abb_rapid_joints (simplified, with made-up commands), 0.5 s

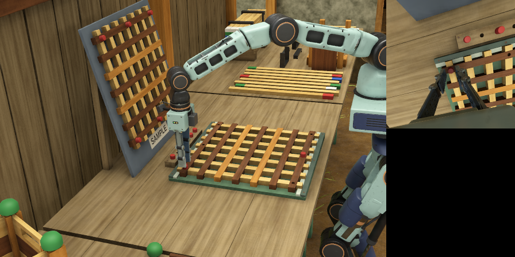R joints -31 68 3 48 -3 65 33, 603 359 68, 0 -1 -100, 0 -100 1, 28. Torso joints 384. Base. Camera 7 1740 873, 34 -84 -42, -94 -35 -6
MoveAbsJ [-31.1,67.5,2.8,47.6,-3.1,65.1,33.4], v10, fine, tool0;
g_MoveTo 28.4;
Set_torso [384.4];
Set_base [0.0,0.0,0.0];

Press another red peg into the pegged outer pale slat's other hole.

MoveAbsJ [-31.0,66.3,2.8,47.8,-3.0,66.4,33.4], v30, fine, tool0;
Set_base [0.0,0.1,0.0];
